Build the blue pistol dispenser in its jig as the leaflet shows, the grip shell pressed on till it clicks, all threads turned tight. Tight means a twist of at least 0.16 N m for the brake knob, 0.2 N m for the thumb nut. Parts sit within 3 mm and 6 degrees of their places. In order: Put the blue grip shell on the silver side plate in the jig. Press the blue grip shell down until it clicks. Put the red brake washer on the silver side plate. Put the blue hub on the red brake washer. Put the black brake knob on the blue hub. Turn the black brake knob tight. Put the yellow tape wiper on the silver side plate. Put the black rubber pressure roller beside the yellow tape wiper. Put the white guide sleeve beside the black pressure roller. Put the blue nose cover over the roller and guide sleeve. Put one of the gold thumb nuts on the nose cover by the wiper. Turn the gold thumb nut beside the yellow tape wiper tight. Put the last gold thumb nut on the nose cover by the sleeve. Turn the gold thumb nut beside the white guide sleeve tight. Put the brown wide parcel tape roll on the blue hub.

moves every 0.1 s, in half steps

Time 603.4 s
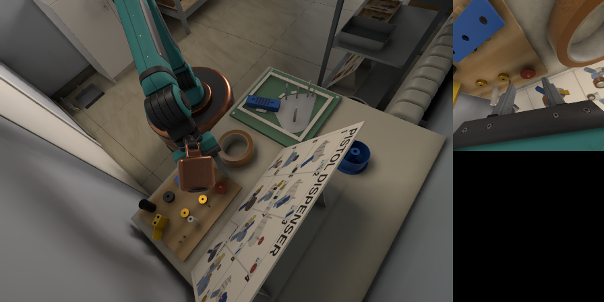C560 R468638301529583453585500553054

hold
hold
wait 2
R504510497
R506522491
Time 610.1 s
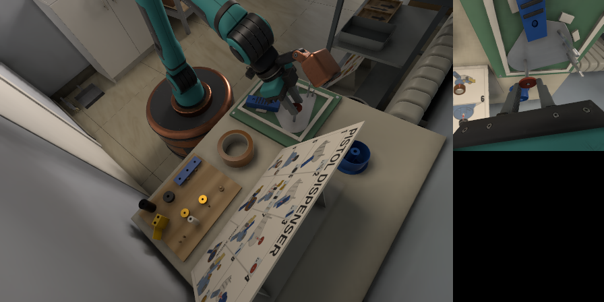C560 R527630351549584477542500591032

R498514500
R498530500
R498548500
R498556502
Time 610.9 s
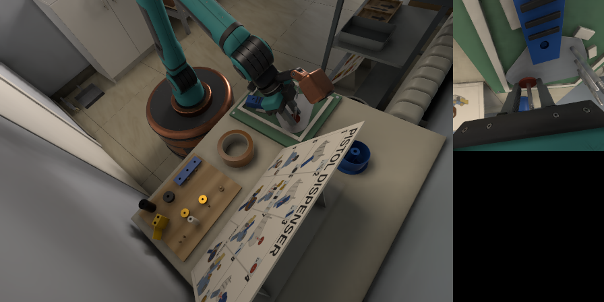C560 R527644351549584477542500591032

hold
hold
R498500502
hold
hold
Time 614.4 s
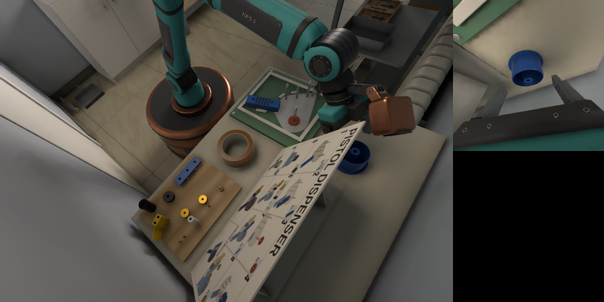C560 R558635320532583454582500558093

R511554484
R511546486
R506532491
R505520493
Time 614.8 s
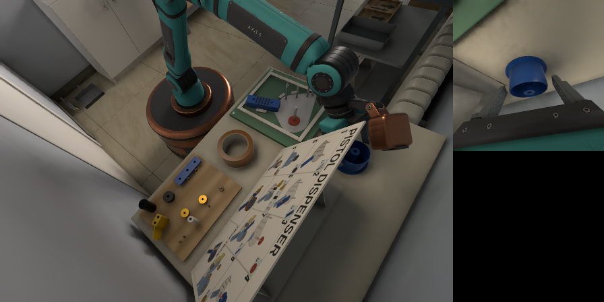C560 R560643318532583455582500558093

hold
hold
hold
R498498502500500500460
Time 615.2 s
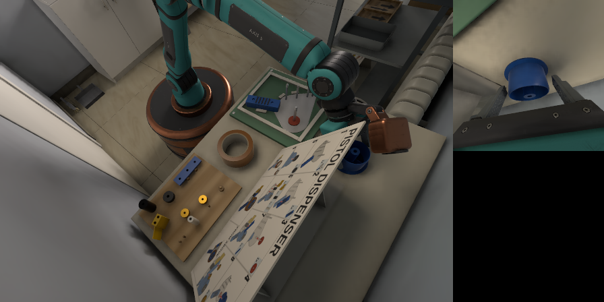C560 R561645317532583454582500558093

R498498502500500500460
R498498502500500500460
R498496502500500500490
R498496502500500500490
R498496502500500500490
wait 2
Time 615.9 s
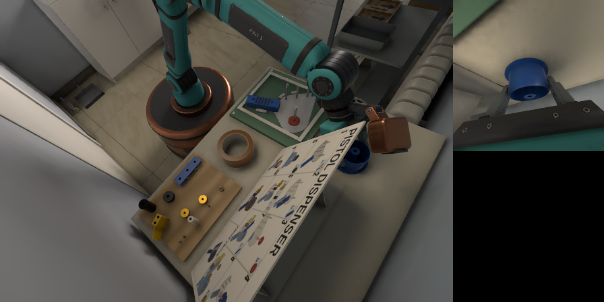C560 R560645317532583455582500558074

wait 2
R500478500
R498454500
R498416502
R495388505
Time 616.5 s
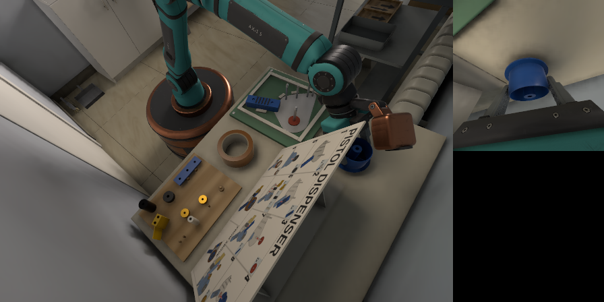C560 R560639317532583455582500558074

R483376518
R468380535500498500500
R444402560500492498500
R424428580500488500500
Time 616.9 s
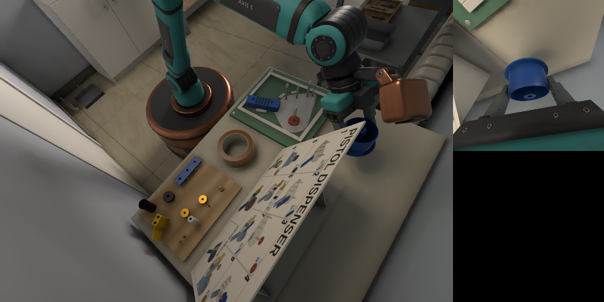C560 R556621321533583455581500559074

R408456595500484500500
R402472602500484500500
R398484605500484500500
R400488603500484500500
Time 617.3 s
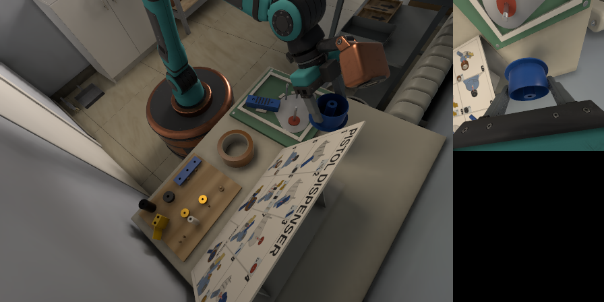C560 R541615337537582457575500566074

R410496593500486502500
R425506578500488502500
R451522552
R471534530
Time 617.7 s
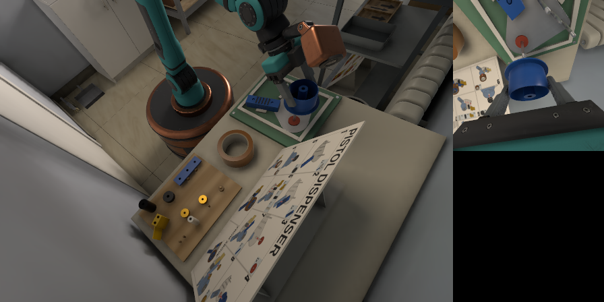C560 R528616350540583460570501571074

R487528515
R495516505
hold
hold
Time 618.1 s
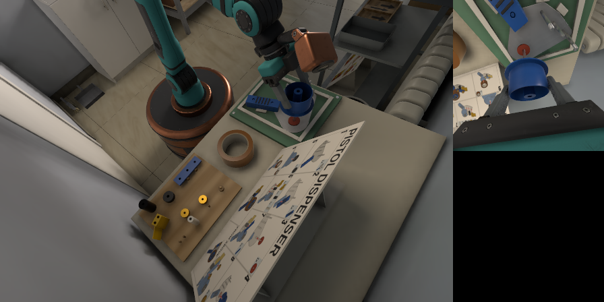C560 R527620351540583460570501571074

hold
R498500502
R498504502
R498508502
R498510502502500500500
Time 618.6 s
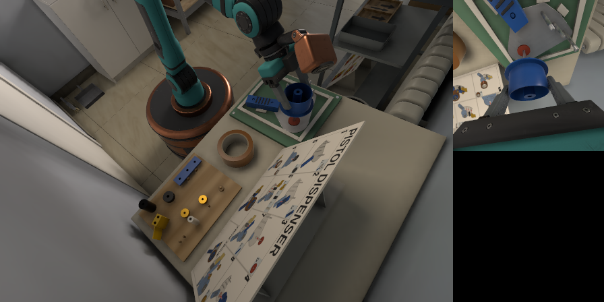C560 R527621351540583460570501571074

R498512502
R498514502
R498514502
R498512502
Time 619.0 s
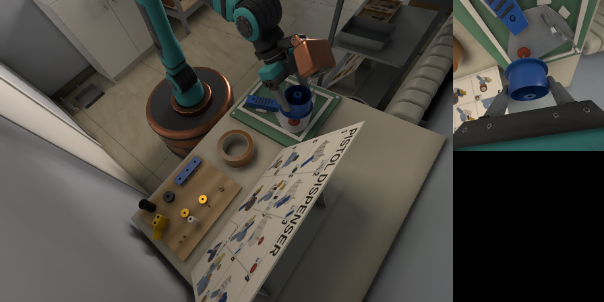C560 R527623351540583461570500571074

R498510502
hold
hold
hold
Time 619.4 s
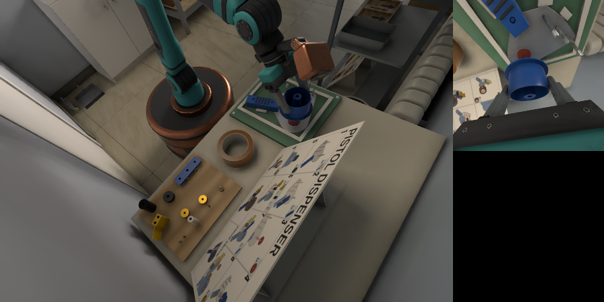C560 R527625351540583461570500571074

hold
R498512502
R498528502
R498546502
R498556502
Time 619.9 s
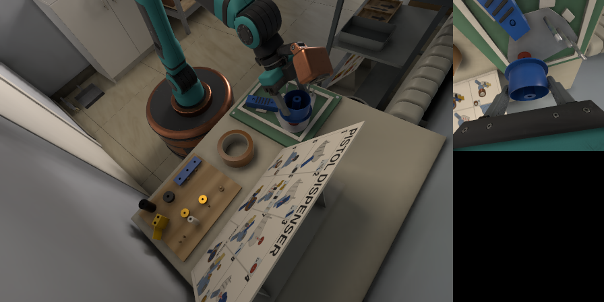C560 R527627351540583461570500571074

R498566502
R498556502
R498540502
R498526502
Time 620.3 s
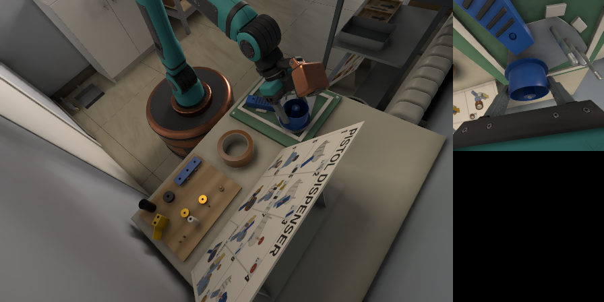C560 R527638351540583461570500571074

R498514502
hold
hold
hold
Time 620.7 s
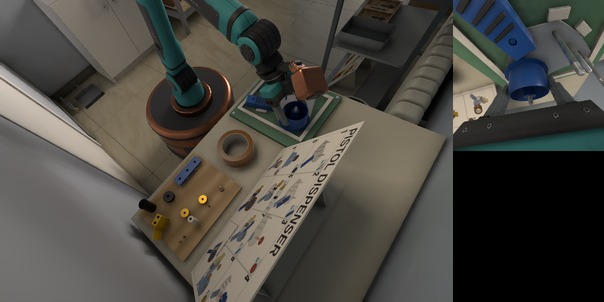C560 R527640351540583461570500571074

hold
R498498502500500500513
hold
hold
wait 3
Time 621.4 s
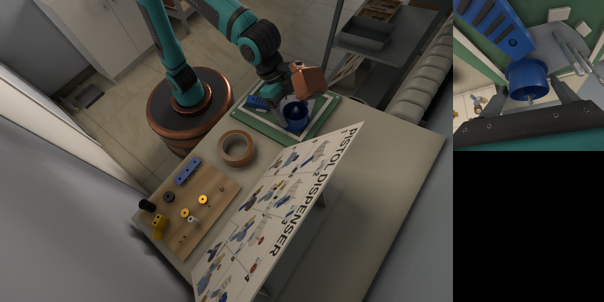C560 R527640351540583461570500571087

R498478500
R498456500
R491428498
R480416492
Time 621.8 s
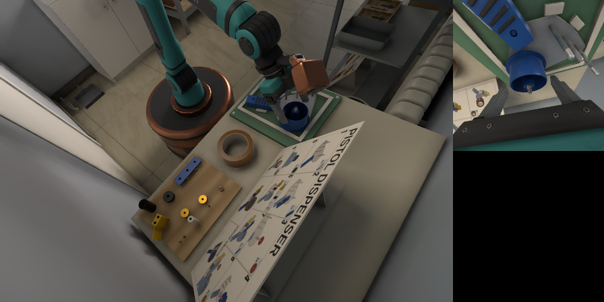C560 R526633351540583461570500571087

R457428476503498504500
R429452461506494509500
R404480445511492514500
R388496436513490516465
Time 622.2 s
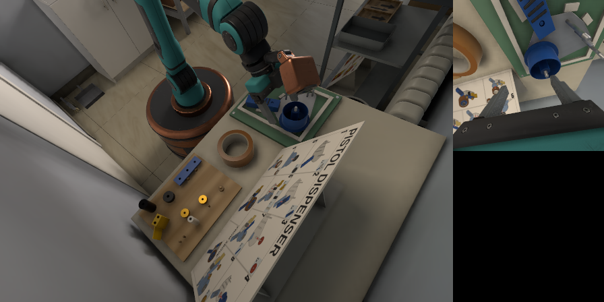C560 R515626344537586465568501573086

R379506432514490518500
R375510430514490518500
R373510431514492518500
R373510431514492518500
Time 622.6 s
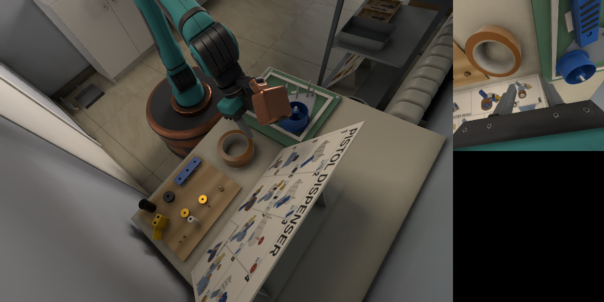C560 R495627333530592474564501577052

R373510431512492518500
R372510429512490520500
R373510431512490520500
R372510429514490520500
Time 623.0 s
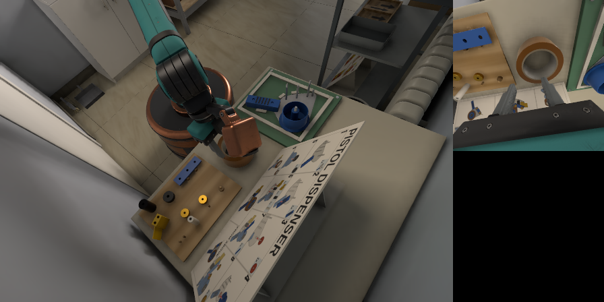C560 R475630321522596482559502581052

R373510431514492520500
R373508431514492520500
R373510431514490520500
R372508429514490520500
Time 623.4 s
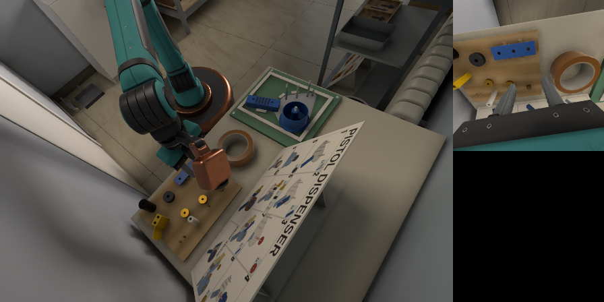C560 R455631309512599491555501584052

R372510429512490518500
R375510432512492518500
R389516440511492516500
R409524450509494515500
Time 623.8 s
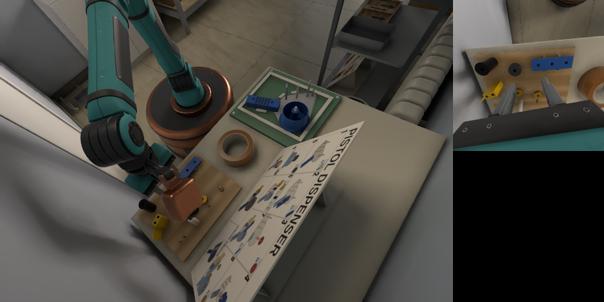C560 R436634298504600498550500586052

R441536467
R466540484
R487530494
hold
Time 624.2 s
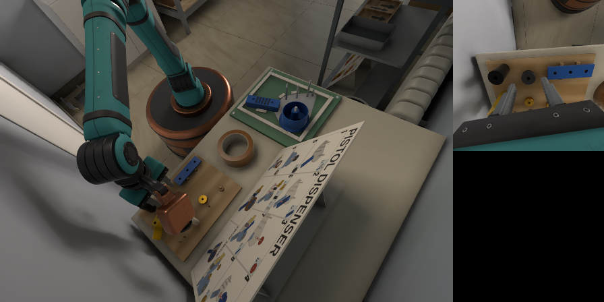C560 R430640294501600500549500587052

hold
R498498502
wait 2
R499510504
R499524504500500502500
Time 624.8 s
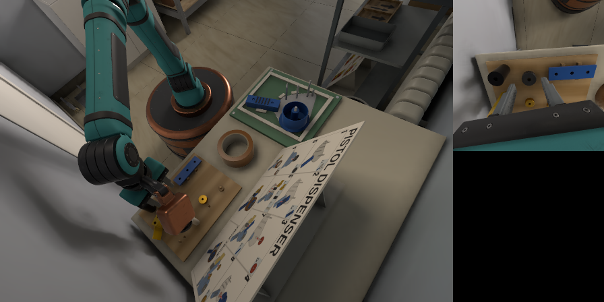C560 R430640294500600500549500587052

R499536504
R501538504
R501532504
R501520504
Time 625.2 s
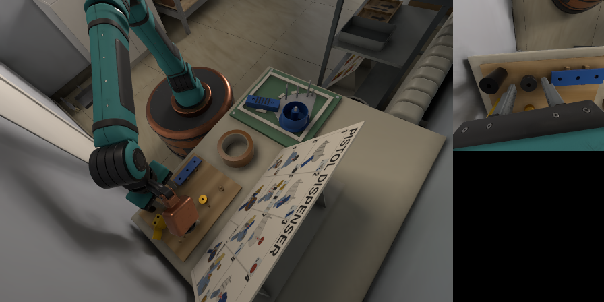C560 R430647294500600500549500587052

R500510502
hold
hold
R499498504500500500460
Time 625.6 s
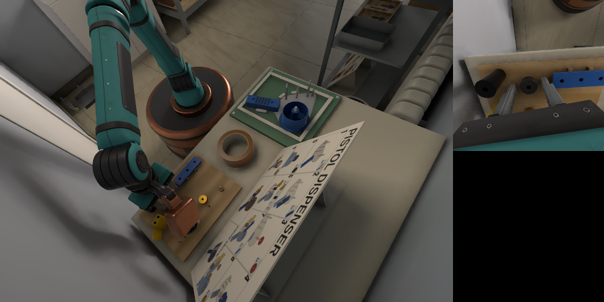C560 R430648294500600500549500587052

R499496504500500500460
R498496502500500500460
R500496502
hold
hold
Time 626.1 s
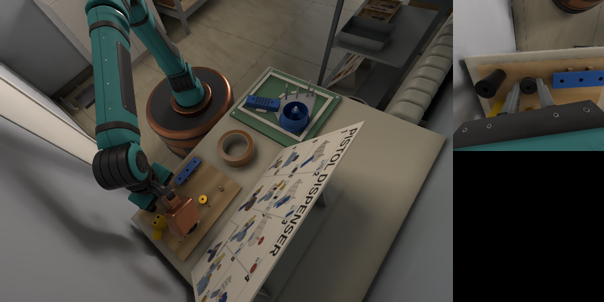C560 R430648294500600500549500587032

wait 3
R501496504
hold
hold
R500476502
R501456504
R510432508500496498500
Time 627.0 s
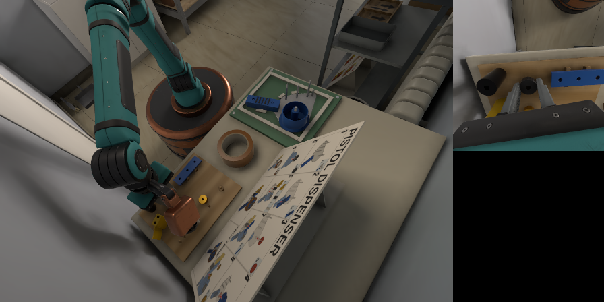C560 R430646295499600500549500587032

R523422516500490498500
R542434527500476500500
R558452536500464500500
R567470542500454500500
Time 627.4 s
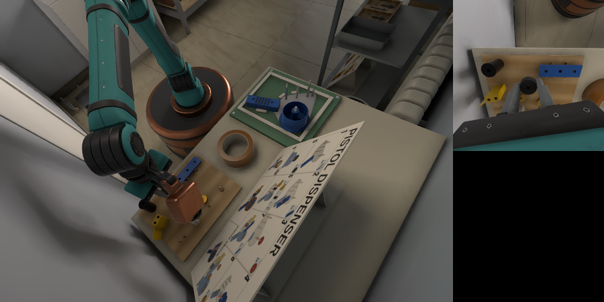C560 R435636298500600500540500592032

R571480543500452500500
R572482545500450500500
R574484545500450500500
R574484545500450500500
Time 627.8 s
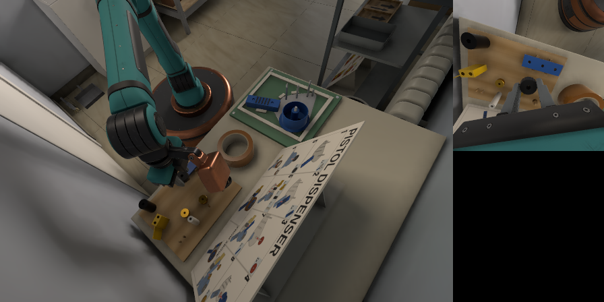C560 R447633305499600499513501599032

R574484545502450498500
R572484545502450498500
R572484545502450498500
R572484545500450500500
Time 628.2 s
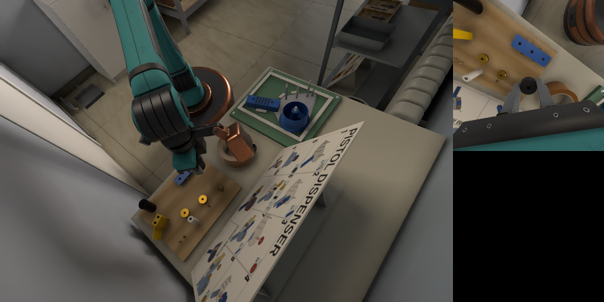C560 R458631312500600500485500599032

R574484545500450500500
R574484545500450500500
R574484545500450500500
R574484545500450500500
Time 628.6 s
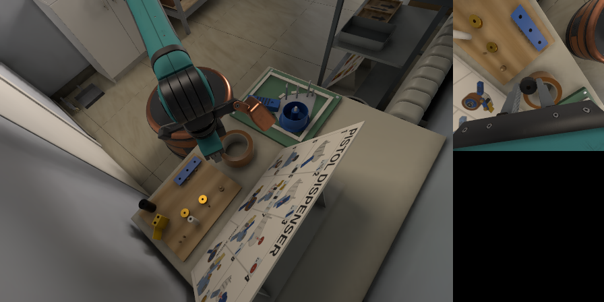C560 R470629319499600500457500591032

R574484545500450500500
R574484545502450498500
R574486545502450498500
R572486545502450500500
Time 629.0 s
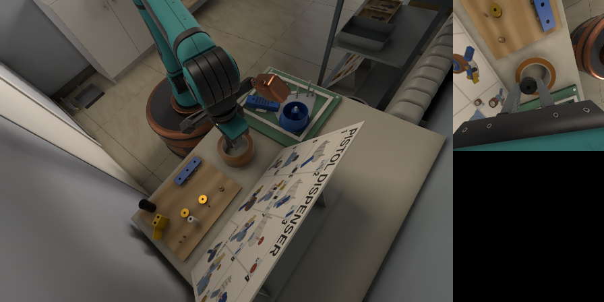C560 R482627326500600500434500575032

R574486545500450500500
R574484545500452500500
R574484545500450500500
R572484545500450500500
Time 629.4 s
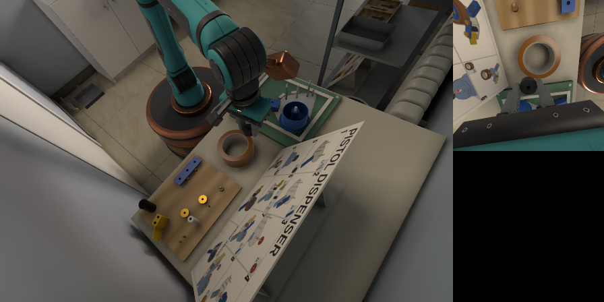C560 R494625333500600500416500554032

R572484545500450500500
R574484545500450498500
R574484545500450498500
R574486545502450500500
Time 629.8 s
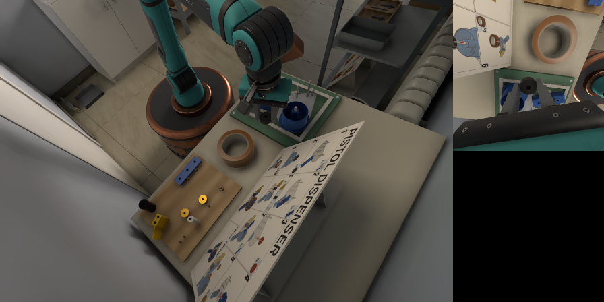C560 R506623340500600499404500528032

R574486545502450500500
R574486545500450500500
R571486543500452500500
R567492542500454500500
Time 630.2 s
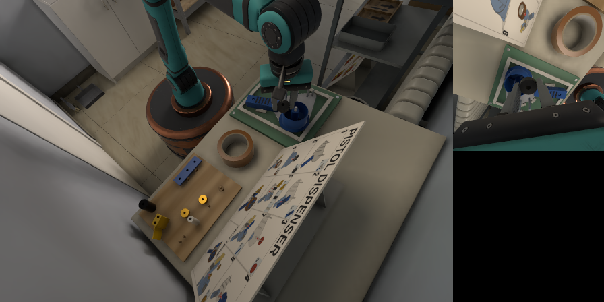C560 R518621347500600499400500500032

R560502537500460500500
R544518528
R526530517500486498500
R512528510
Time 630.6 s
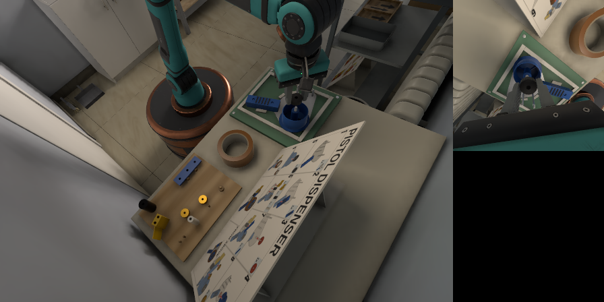C560 R526623352500600499402500482032

hold
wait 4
R498498500
hold
hold
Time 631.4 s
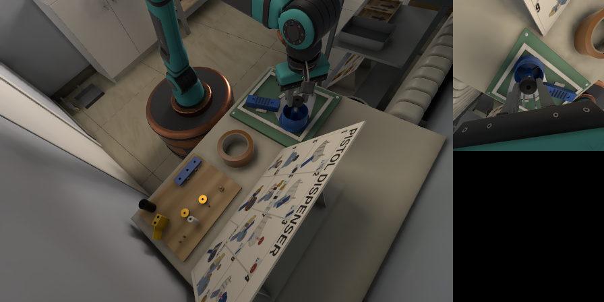C560 R526625352501600499402500481032

R498500500
R498504500
R498508498
R498510498
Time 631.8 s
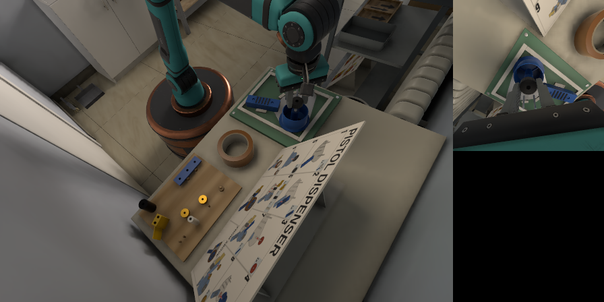C560 R526626352501600499402500481032

R498510500
R498510500
R500510500
R500510500
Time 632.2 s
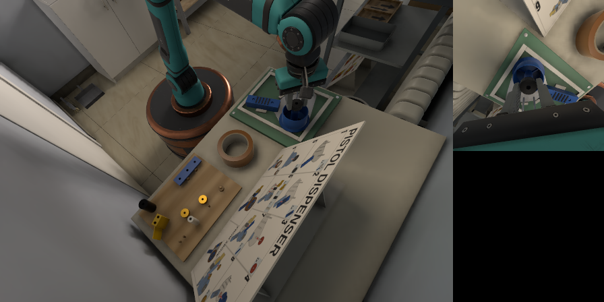C560 R526628351500600499402500481032

R500510502
R498510502
R498510502
R498514500
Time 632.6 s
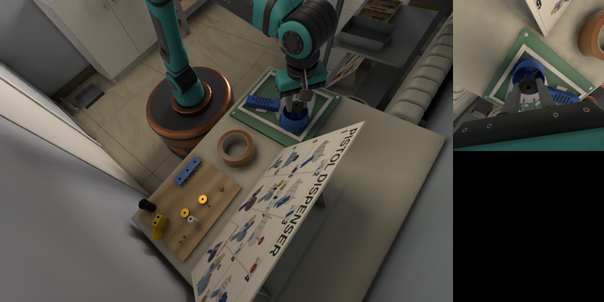C560 R526631352501600499402500481032

R498512500
R498510502
R498508502
R498498502
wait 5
R498498502500546500500
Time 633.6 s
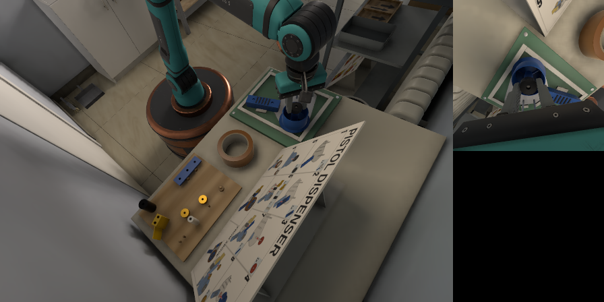C560 R526632352501600499402500481032

R498498502500592500500
R500500500500632500500
R500500500500644500500
R500500500500646500500
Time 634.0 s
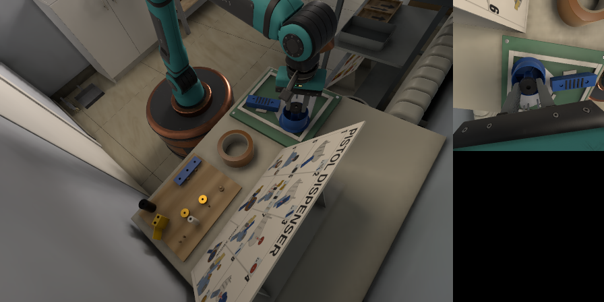C560 R526632352500600499408500540032

R500500502500646500500
R498500502500648500500
R498500502500648500500
R498500502500648498500
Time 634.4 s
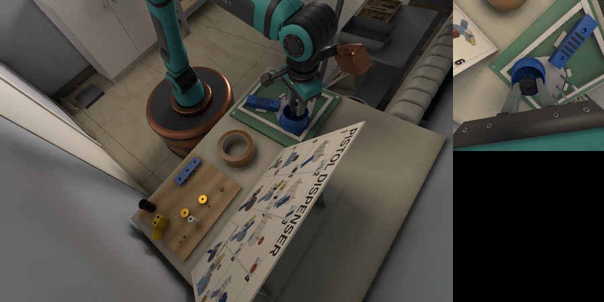C560 R526632351500600500467500594032

R498500502500648500500
R498500500500648500500
R498500500500640500500
R500500500498600500500
